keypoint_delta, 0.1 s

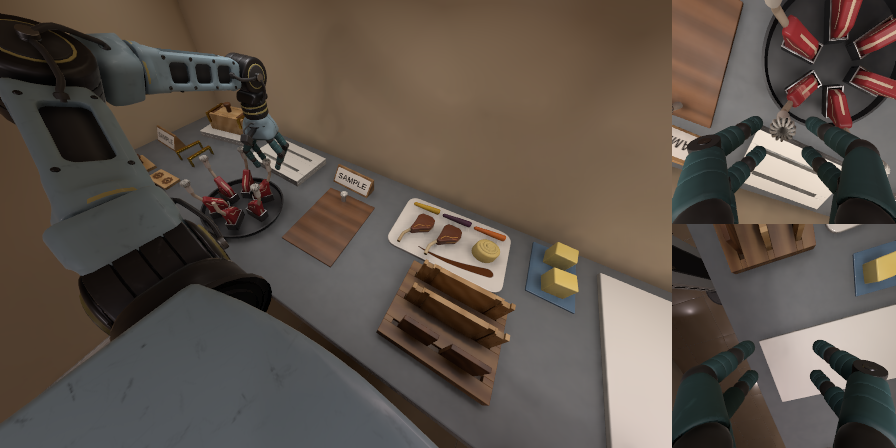R 441 311 -20, 0 100 0, 76 0 65, 59, tips 19 -38 131, 19 38 131, -19 37 131, -19 -37 131. L -193 397 548, 0 100 0, -99 0 17, 43, tips 19 30 131, 19 -30 131, -19 -28 131, -19 28 131. Base. Head 41 52. Camera 530, 0 79 62, 100 0 0

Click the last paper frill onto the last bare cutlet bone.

R500500500497500497503500503t500500500i500500500m500501500r500499500 L500497500505501500496501501i500500500m500499500r500501500 B500500500 E500500
